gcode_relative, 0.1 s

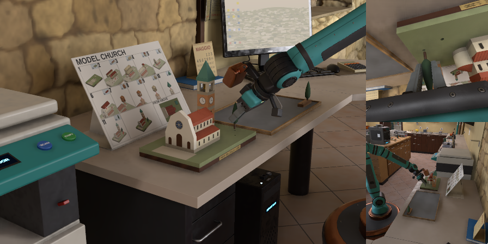R 590 -82 73, 56 -37 -74, 55 84 -1, 19. Camera 693 1395 535, 4 -95 -31, -100 -4 -1

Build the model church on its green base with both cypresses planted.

G91 G1 X-0.2 Y0.2 Z-2.1 A-0.3 B0.0 C0.0 S9.3
